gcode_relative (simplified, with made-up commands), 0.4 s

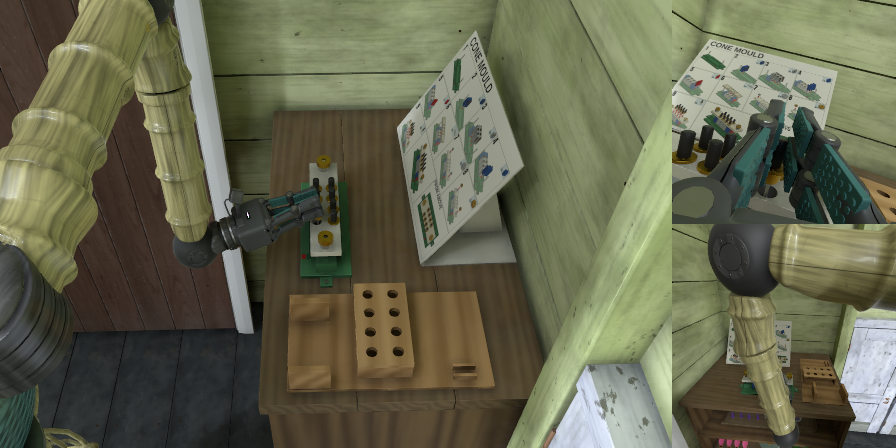R 646 -328 946, 57 -79 21, -81 -58 -1, 11. Base. Camera -162 -662 1852, 63 22 -74, 33 -94 0

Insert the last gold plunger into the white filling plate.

G91 G1 X-0.9 Y0.7 Z-2.7 A0.0 B0.0 C0.0 S7.5
